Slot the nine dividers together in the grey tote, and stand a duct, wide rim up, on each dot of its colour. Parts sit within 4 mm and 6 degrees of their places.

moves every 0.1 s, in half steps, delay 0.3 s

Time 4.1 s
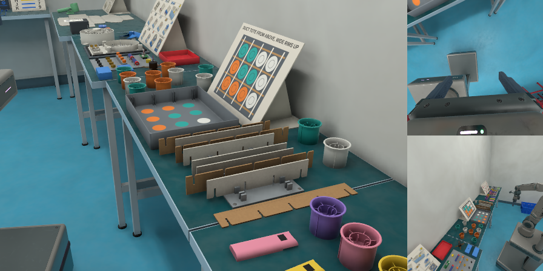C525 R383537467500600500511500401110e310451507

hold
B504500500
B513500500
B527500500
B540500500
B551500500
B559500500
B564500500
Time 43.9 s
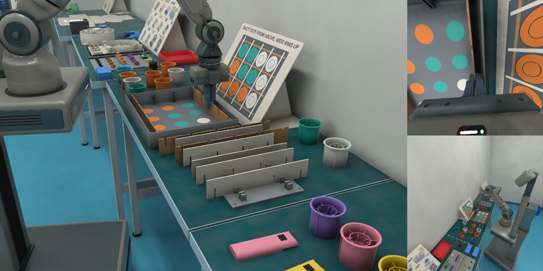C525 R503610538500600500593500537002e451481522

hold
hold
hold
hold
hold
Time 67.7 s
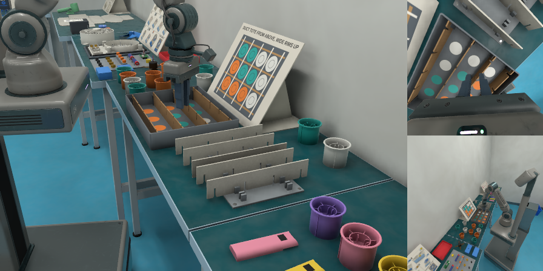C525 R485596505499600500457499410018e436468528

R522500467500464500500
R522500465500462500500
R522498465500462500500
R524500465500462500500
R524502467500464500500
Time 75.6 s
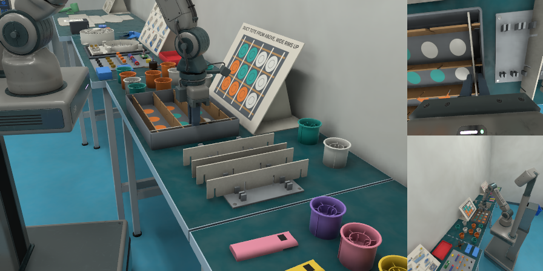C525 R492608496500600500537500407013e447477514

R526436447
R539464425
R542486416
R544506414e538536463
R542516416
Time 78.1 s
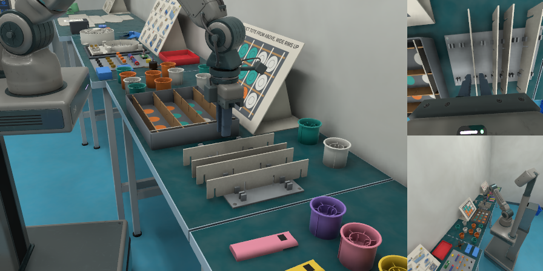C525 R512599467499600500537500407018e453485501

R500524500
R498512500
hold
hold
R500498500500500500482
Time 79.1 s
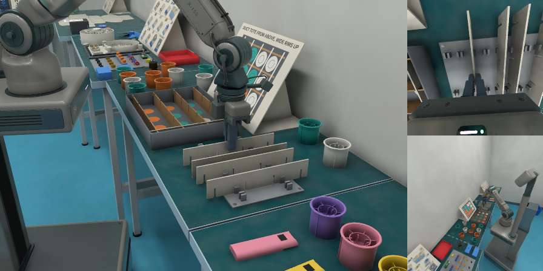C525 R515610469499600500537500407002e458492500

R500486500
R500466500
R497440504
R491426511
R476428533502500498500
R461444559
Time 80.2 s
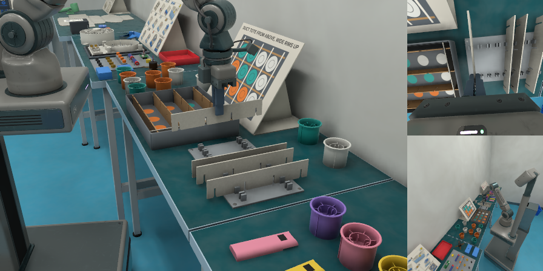C525 R506591482502600501537500407002e445476508

R443504581503500496500
R448506573
R459508559502500498500
R471512542
R481514526
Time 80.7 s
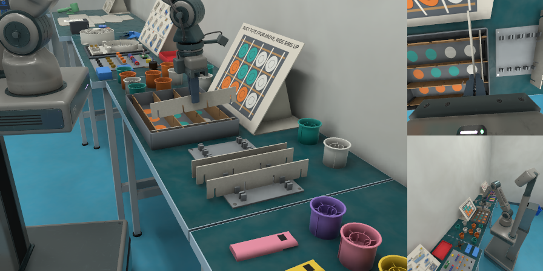C525 R491591504506600502537500407002e434466518

R492510513
hold
hold
hold
hold
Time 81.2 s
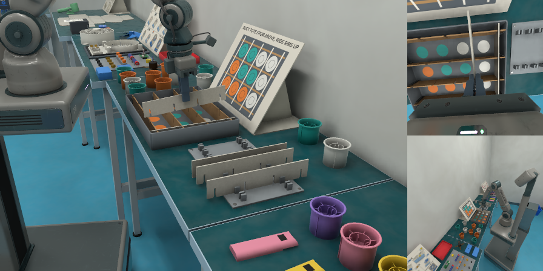C525 R486594512507600503537500407002e431464521

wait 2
R500512500
R500522498500500502500
R496526497
R494520497
R494516497
R498516498
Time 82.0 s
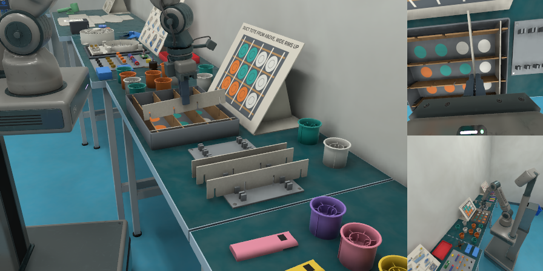C525 R486597512506600503537500407002e433466521

R498520498498500502500
R498524500497500504500
R500530502497500508500
R500534500497500508500
R502532500497500506500
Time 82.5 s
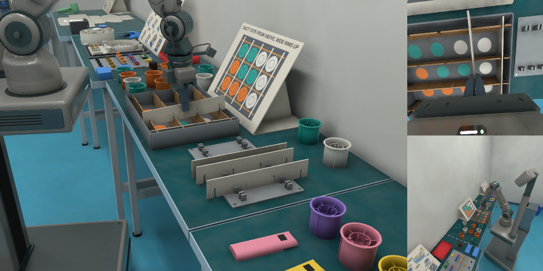C525 R485602512505600502537500407002e436468520

R500526500
R500518500
R500512500500500500500
hold
hold
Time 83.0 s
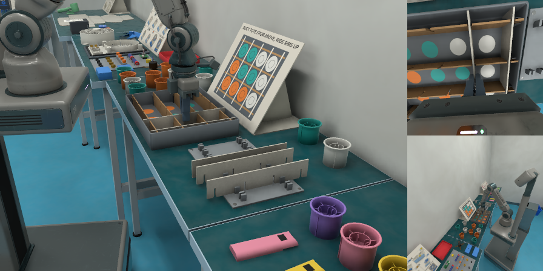C525 R485609512499600500537500407002e443474523

R502502500500500500511
hold
hold
R500500500
hold
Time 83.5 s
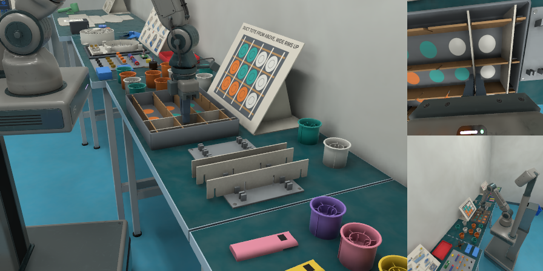C525 R485610512499600499537500407003e444474523

hold
R500478500
R500454500
R503428494
R508418481500500502505
R522432451
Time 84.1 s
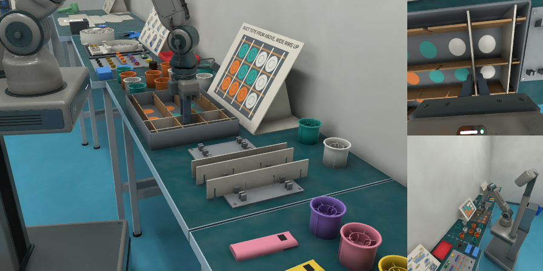C525 R485610512499600500537500407013e443474523

R535458423
R543482406500500500500
R545496402e532522462
R545502402
R545502404
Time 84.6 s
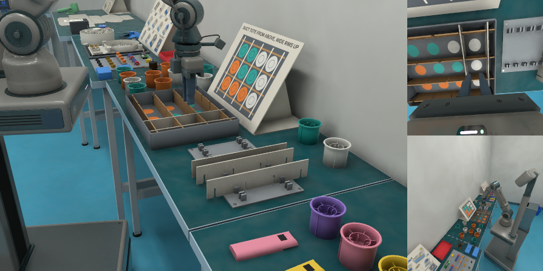C525 R490592503499600500537500407018e435467520

R545502402
R545502402
R545504404
R543506406
R536512417500500498500
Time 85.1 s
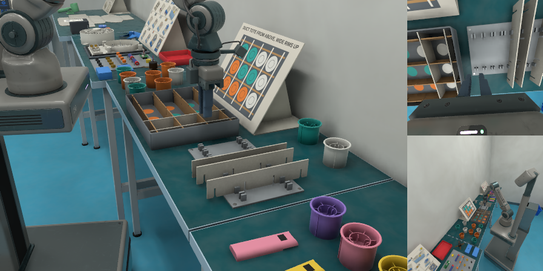C525 R501592477499600500537500407018e444474508

R530518434
R521522457
R511524476
R503516492
R502506498
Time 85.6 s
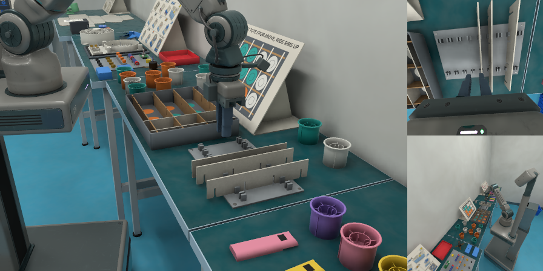C525 R511594455499600500537501407018e451485495

hold
hold
hold
hold
hold
R513500507
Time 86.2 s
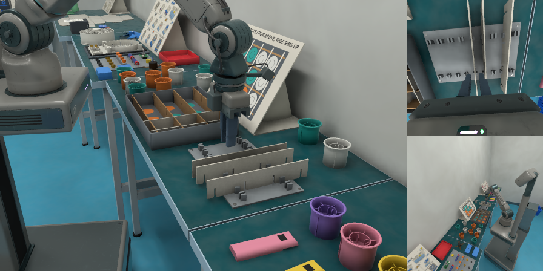C525 R513598452500600500537500407018e453489493

R527504511
R538520518
R538536518
R525546511
R510546503
R502536500
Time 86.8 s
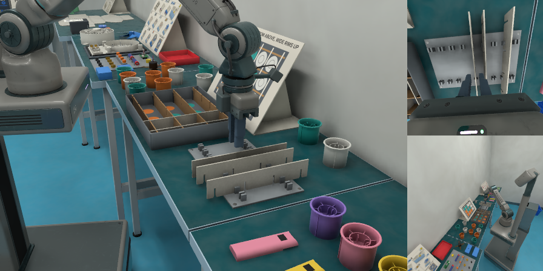C525 R518600454499600500537500407018e456492493

R500524500
R500512500
hold
hold
R500498500500500500482
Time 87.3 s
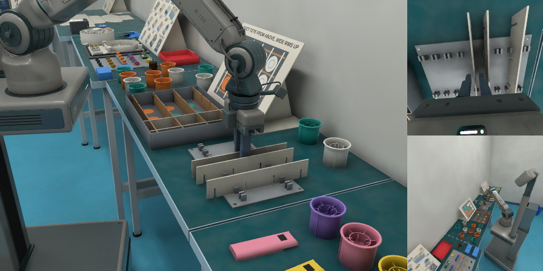C525 R521610455499600500537500407018e460499493

hold
hold
hold
hold
hold
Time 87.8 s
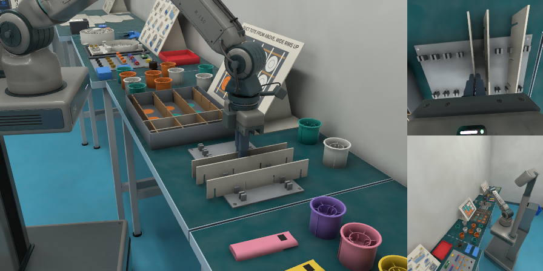C525 R521610455500600500537500407002e460499492

R500482500
R498462502
R495434509e482462520
R488418520
R473426548500500502500
R455448574498500504500
R447474593
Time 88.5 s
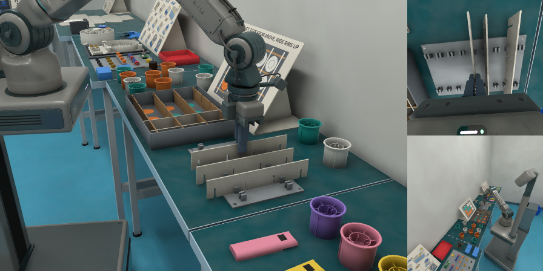C525 R520602455500600500537500407002e458495494

R443490599498500504500
R443500597
R443500599500500504500
R441500600500500504500
R441500600498500504500
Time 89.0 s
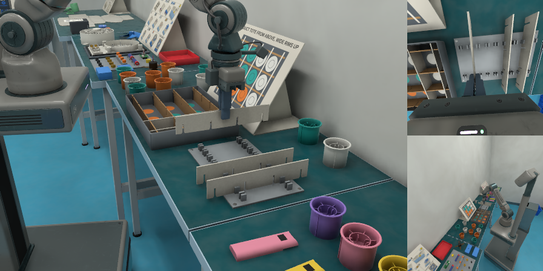C525 R510591474498600499537500407002e448479507

R443502597498500504500
R443502597
R443502597500500504500
R443502597
R448504589498500504500e469486546
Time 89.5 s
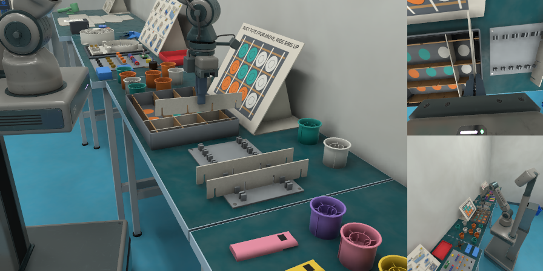C525 R495591500495600498537500407002e439470520

R456508574e477492541
R470514552
R482516532
R492510515
R497504506
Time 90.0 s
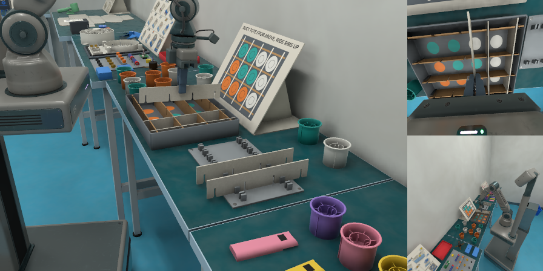C525 R482592524493600497536499407002e430465532

hold
hold
hold
hold
hold
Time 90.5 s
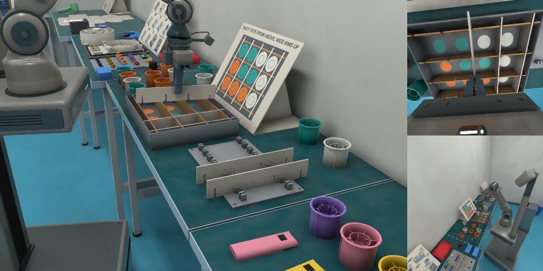C525 R479594528493600497537500407002e430465534

R498510498
R498520498
R504524502
R508522503
R506518503
R502516502502498498500
R502516500502498496500
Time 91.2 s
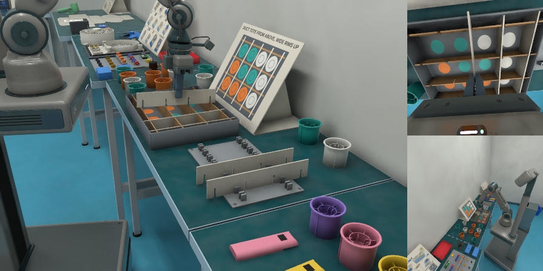C525 R479598528492600497536500407002e433467534

R500522500502500496500
R500530500503500494500
R500534498503500492500
R498530498503500494500
R498526500502500496500
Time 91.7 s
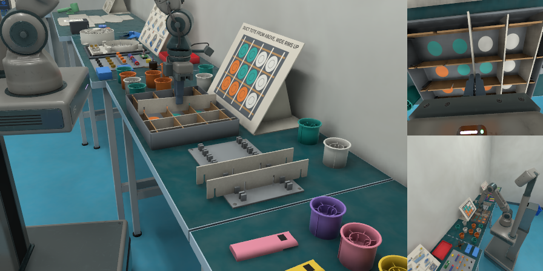C525 R480603528495600498537500407002e436469534

R498518500
R500512500
R500504500
hold
hold
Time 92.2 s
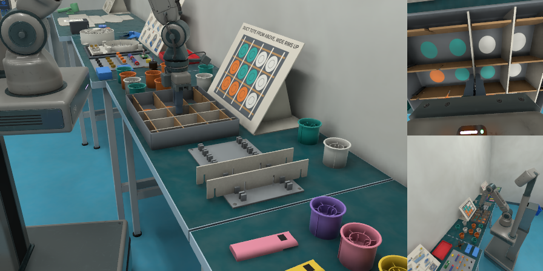C525 R479610528499600500537500407002e440472532

R500502500500500500511
hold
hold
hold
hold
hold
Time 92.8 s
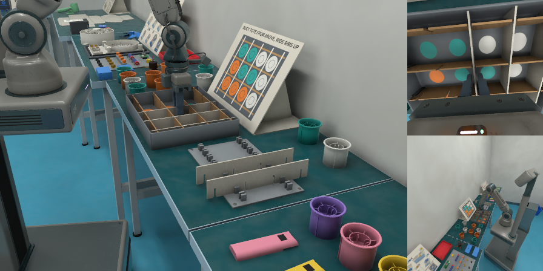C525 R479610528499600500537500407013e441473532

R500478500
R500454498
R503426492
R509416477500500500505
R522432449
R535460419
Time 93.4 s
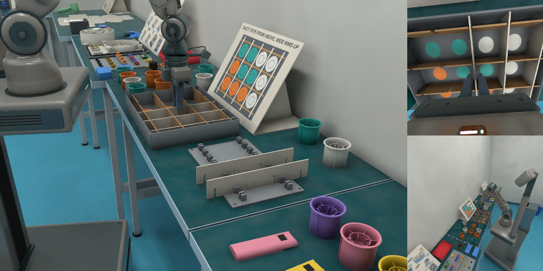C525 R479604528499600500537500407013e437470532

R543484402
R544496398
R544500400
R544502400
R544502400e535526459
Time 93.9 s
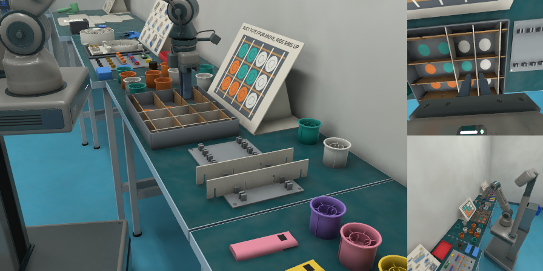C525 R487591510500600500537500407018e431465524

R544502400e535530459
R544500400e535532456
R542500400e534534452
R542500400
R545502402
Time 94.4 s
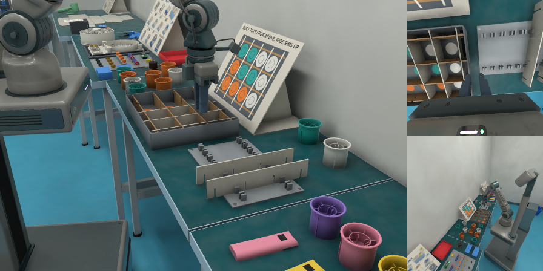C525 R498592484499600500537500407018e440471512

R545504402
R543506402
R536512413
R530518430
R521524455
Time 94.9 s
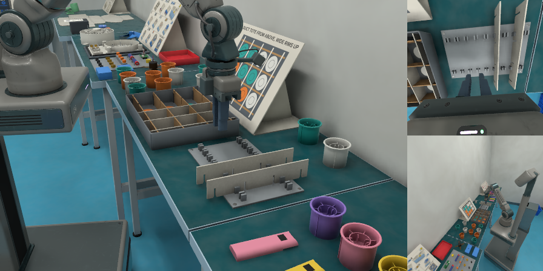C525 R510592458499600500537501407018e449481499

R513524474
R505516491
R502504498
hold
hold
